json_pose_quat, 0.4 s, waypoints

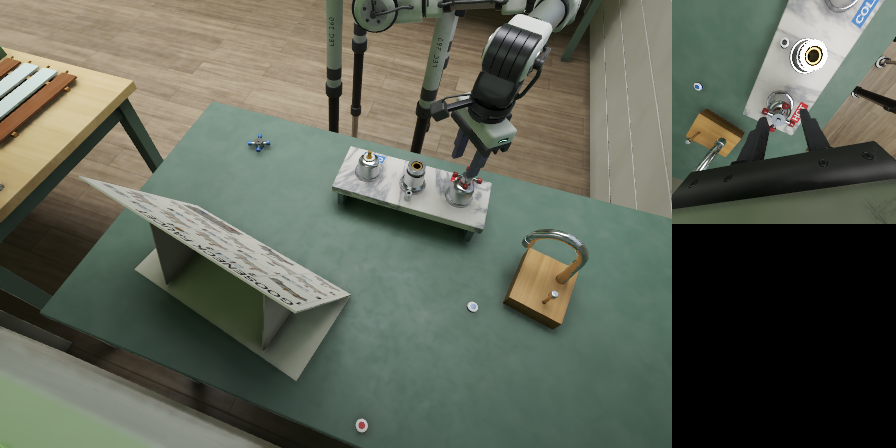R 581 285 179, 1 0 -100, -76 -65 0, 43. Base. Camera 1125 220 719, -51 -19 -84, -34 94 0
{"arm": {"position": [0.581, 0.285, 0.179], "rotation": [0.001, -0.909, 0.418, -0.004], "gripper": 0.043}, "base": [0.000, 0.000, 0.000]}

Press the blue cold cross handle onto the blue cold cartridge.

{"arm": {"position": [0.571, 0.196, 0.193], "rotation": [0.001, -0.856, 0.517, -0.003], "gripper": 0.053}}
